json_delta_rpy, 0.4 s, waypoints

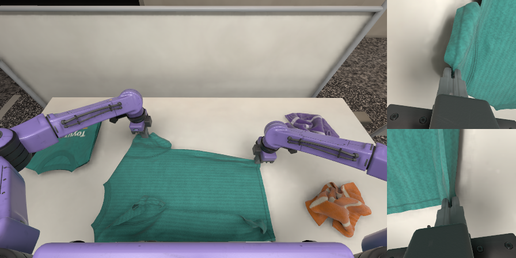R 444 -286 828, 0 0 -100, 100 -1 0, 4. L 539 215 890, 1 0 -100, -100 1 -1, 4. Base. Head 0 54. Camera 123 0 1514, 58 0 -81, 0 -100 0

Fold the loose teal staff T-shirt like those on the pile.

{"right": {"position": {"x": -19.6, "y": 0.0, "z": 17.5}, "grip": 0.00}, "left": {"position": {"x": -55.5, "y": 0.3, "z": 52.0}, "rotation": {"roll": 0.0, "pitch": 0.3, "yaw": 0.0}, "grip": 0.00}, "base": {"forward": -0.1, "left": 0.0, "turn_left": 0.0}, "head": {"pan": -0.1, "tilt": 0.0}}
